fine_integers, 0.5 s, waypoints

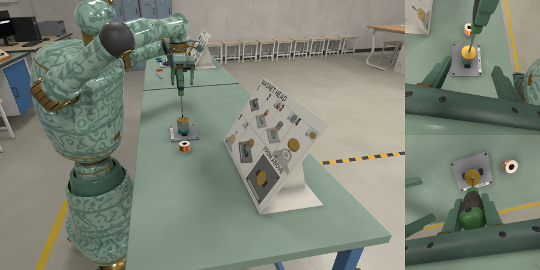R 474 23 235, 0 0 -100, 29 -96 0, 32. L 455 121 207, 11 -73 -68, -99 -15 0, 72. Base. Camera 738 -954 540, -16 86 -48, 99 17 -2
47428,2281,23523,-31052,-4559,-43,3237,45537,12078,20713,18760,-16150,8203,7215,0,0,0

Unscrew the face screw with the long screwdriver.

47409,2295,23667,-29818,10022,-139,0,45510,12092,20725,18760,-16153,8208,7215,5,40,-6
